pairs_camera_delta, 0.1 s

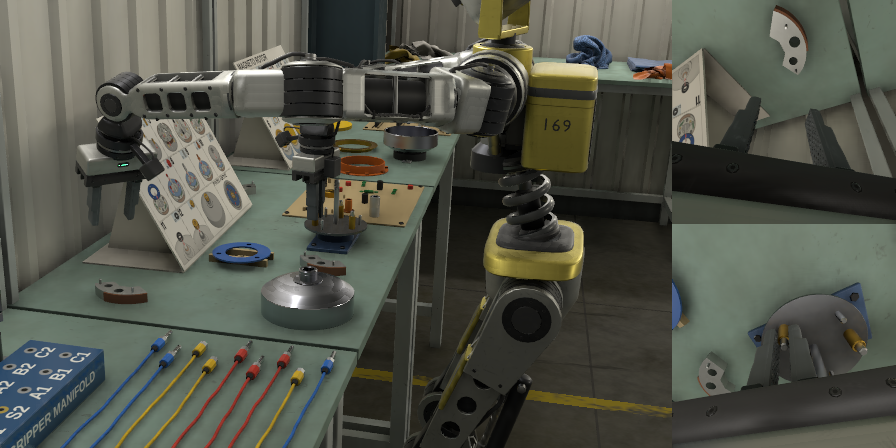R -40 -22 1703, -3 95 31, 43 -26 86, 12. L -356 -17 1395, -22 81 55, -81 16 -56, 48. Base. Camera 560, 3 -95 -31

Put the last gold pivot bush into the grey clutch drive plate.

R: position x=+0 y=+0 z=+0 rotation rx=-0.1 ry=+0.0 rz=-0.1 grip=+10 | L: position x=+0 y=+0 z=+0 | base forward=+0 left=+0 turn_left=+0.0
